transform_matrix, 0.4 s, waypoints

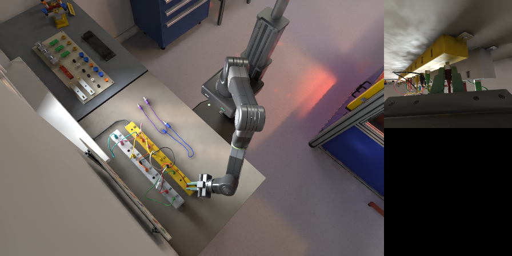R 628 237 57, 51 -62 -60, 77 64 0, 13. Base. Camera 808 356 1302, -31 -25 -92, -71 71 5
matrix: -0.382 0.771 0.510 0.628 0.461 0.637 -0.617 0.237 -0.801 -0.001 -0.599 0.057; gripper: 0.013
base: 0.000 0.000 0.000

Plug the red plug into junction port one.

matrix: -0.385 0.770 0.509 0.628 0.465 0.638 -0.613 0.238 -0.797 0.000 -0.604 0.050; gripper: 0.000
